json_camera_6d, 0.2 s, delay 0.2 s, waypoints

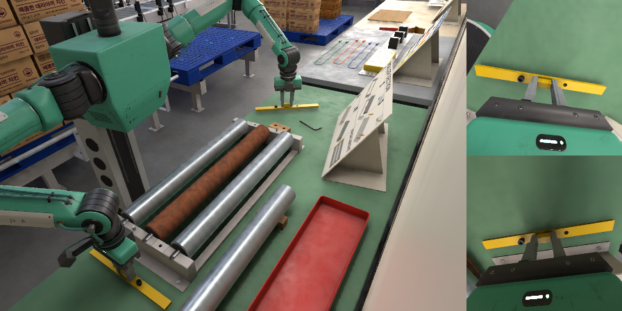R -261 281 751, 6 81 59, -82 -29 49, 28. L 238 -231 1375, 6 80 59, 100 -6 -3, 28. Base. Camera 1517, -6 -80 -59
{"right": {"position": [-0.261, 0.281, 0.751], "rotation": [-0.565, 0.515, -0.645, -0.823, -0.293, 0.487], "gripper": 0.028}, "left": {"position": [0.238, -0.231, 1.375], "rotation": [-0.008, -0.594, 0.805, 0.998, -0.057, -0.032], "gripper": 0.028}, "base": [0.000, 0.000, 0.000]}

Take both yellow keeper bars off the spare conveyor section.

{"right": {"position": [-0.262, 0.281, 0.750], "rotation": [-0.564, 0.519, -0.642, -0.823, -0.288, 0.490], "gripper": 0.000}, "left": {"position": [0.238, -0.224, 1.379], "rotation": [-0.004, -0.595, 0.804, 0.998, -0.058, -0.037], "gripper": 0.000}, "base": [0.000, 0.000, 0.000]}
